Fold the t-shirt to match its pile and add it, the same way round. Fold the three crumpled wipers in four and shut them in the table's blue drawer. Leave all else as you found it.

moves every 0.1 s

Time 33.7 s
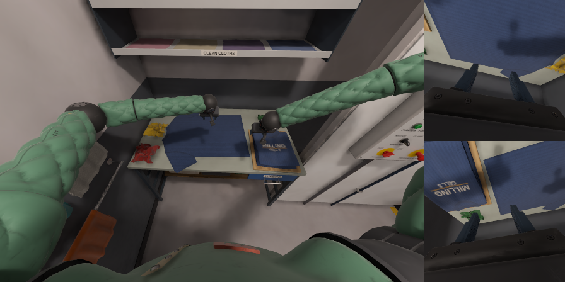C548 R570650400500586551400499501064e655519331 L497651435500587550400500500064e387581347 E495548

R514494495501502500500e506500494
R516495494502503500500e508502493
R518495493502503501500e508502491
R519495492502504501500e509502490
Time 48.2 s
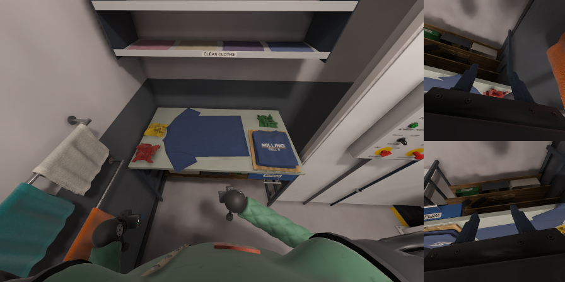C548 R523694329495587550400500491064e636666244 L409694300495587550400500491064e443663153 E495548

B510496499
B518492497
B526488496
B534485495
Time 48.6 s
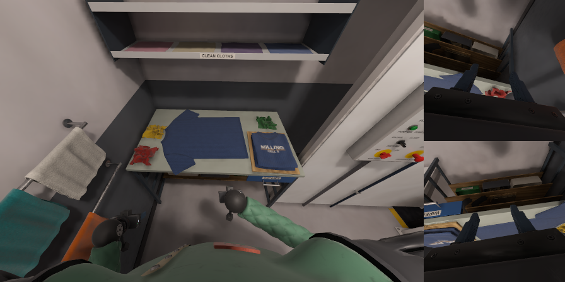C547 R523694330495586550400500491064e636666246 L409694301496586550400500491064e444663155 E495548

B541482494
B546480493
B550478492
B555477492
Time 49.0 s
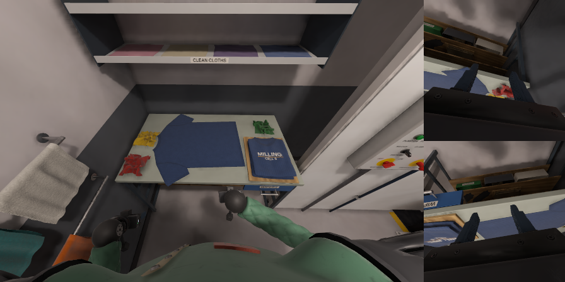C548 R523694329495587550400500491064e636666245 L409694301495586550400500491064e443663153 E495548

B556476492
B557475491
B556475491
B554476492
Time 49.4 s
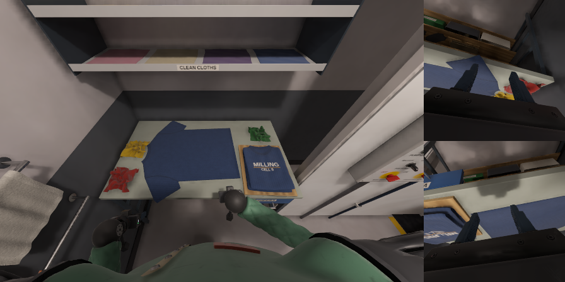C548 R523694329495587550400500491064e637666247 L409694301495587550400500491064e444663156 E495548

B550478493
B547480493
B541483494
B534486495
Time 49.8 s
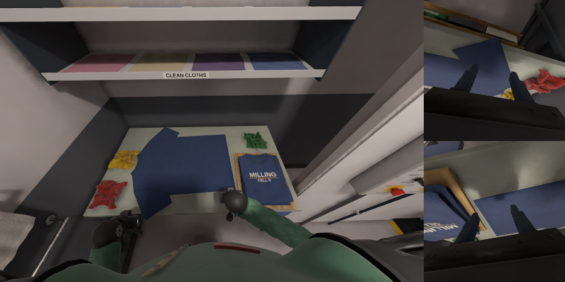C548 R523694328495587550400500491064e636665245 L408694300495587550400500491064e443663154 E495548

B527489496
B518492497
B508496499
hold
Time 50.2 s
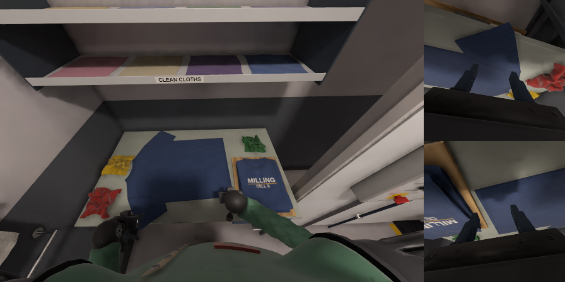C548 R523694327495587550400500491064e635665242 L408694299495587550400500491064e443662150 E495548

hold
hold
hold
hold
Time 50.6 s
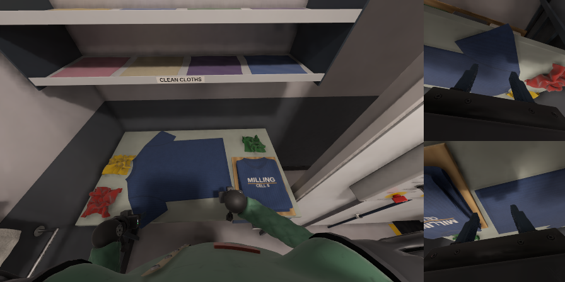C547 R523694329495586550400500491064e636666245 L409694301495586550400500491064e443663154 E495548

hold
hold
hold
hold
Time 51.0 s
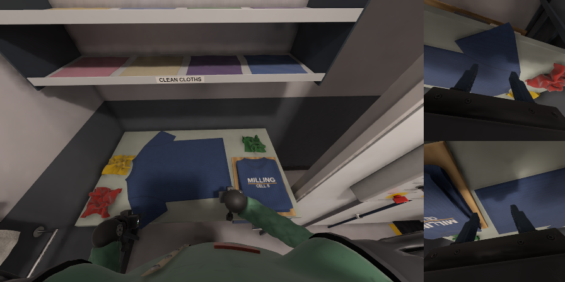C548 R523694329495587550400500491064e636666244 L409694300495587550400500491064e443663153 E495548

E505509
R499499500 E514527
E521542
E520541
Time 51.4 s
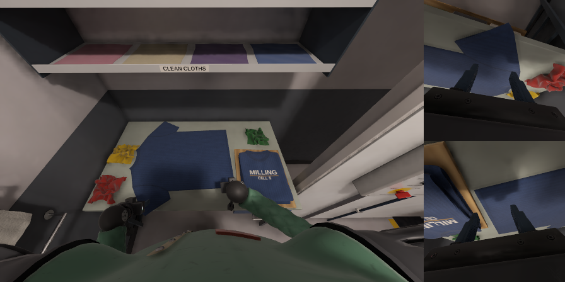C551 R526693329497587550400500494064e636665242 L411693304497587550400500494064e441662156 E497551

hold
hold
hold
hold
